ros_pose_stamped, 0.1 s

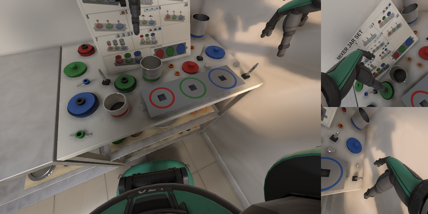R 489 -441 162, -7 -30 -95, 97 -24 0, 96, tips 15 -11 123, 24 103 125, 6 105 125, -10 40 67, -21 39 60. L 554 2 209, 0 0 -100, -100 0 0, 96, tips 15 11 123, 24 -103 125, 6 -105 125, -10 -40 69, -22 -39 61. Base. Camera 182 -12 351, 49 -10 -87, -14 -99 4
right_pose: {position: {x: 0.4892, y: -0.4405, z: 0.1623}, orientation: {x: 0.777, y: 0.610, z: -0.122, w: 0.095}}
right_gripper: {position: 0.0960}
right_thumb: {thumb_x: 0.0151, thumb_y: -0.0110, thumb_z: 0.1234}
right_index: {index_x: 0.0240, index_y: 0.1028, index_z: 0.1250}
right_middle: {middle_x: 0.0061, middle_y: 0.1051, middle_z: 0.1253}
right_ring: {ring_x: -0.0101, ring_y: 0.0398, ring_z: 0.0665}
right_little: {little_x: -0.0211, little_y: 0.0389, little_z: 0.0596}
left_pose: {position: {x: 0.5536, y: 0.0021, z: 0.2088}, orientation: {x: 0.706, y: -0.708, z: 0.000, w: 0.001}}
left_gripper: {position: 0.0960}
left_thumb: {thumb_x: 0.0152, thumb_y: 0.0110, thumb_z: 0.1234}
left_index: {index_x: 0.0239, index_y: -0.1029, index_z: 0.1250}
left_middle: {middle_x: 0.0059, middle_y: -0.1050, middle_z: 0.1253}
left_ring: {ring_x: -0.0101, ring_y: -0.0399, ring_z: 0.0688}
left_little: {little_x: -0.0215, little_y: -0.0389, little_z: 0.0613}
base: {forward: 0.0000, left: 0.0000, turn_left: 0.000}

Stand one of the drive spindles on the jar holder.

right_pose: {position: {x: 0.4907, y: -0.4540, z: 0.1399}, orientation: {x: 0.777, y: 0.610, z: -0.122, w: 0.095}}
right_gripper: {position: 0.0777}
right_thumb: {thumb_x: 0.0151, thumb_y: 0.0000, thumb_z: 0.1244}
right_index: {index_x: 0.0240, index_y: 0.0888, index_z: 0.1250}
right_middle: {middle_x: 0.0061, middle_y: 0.0931, middle_z: 0.1253}
right_ring: {ring_x: -0.0101, ring_y: 0.0399, ring_z: 0.0662}
right_little: {little_x: -0.0209, little_y: 0.0389, little_z: 0.0596}
left_pose: {position: {x: 0.5481, y: 0.0331, z: 0.1904}, orientation: {x: 0.674, y: -0.739, z: 0.000, w: 0.001}}
left_gripper: {position: 0.0776}
left_thumb: {thumb_x: 0.0152, thumb_y: 0.0000, thumb_z: 0.1244}
left_index: {index_x: 0.0239, index_y: -0.0889, index_z: 0.1250}
left_middle: {middle_x: 0.0059, middle_y: -0.0930, middle_z: 0.1253}
left_ring: {ring_x: -0.0101, ring_y: -0.0399, ring_z: 0.0661}
left_little: {little_x: -0.0206, little_y: -0.0389, little_z: 0.0595}
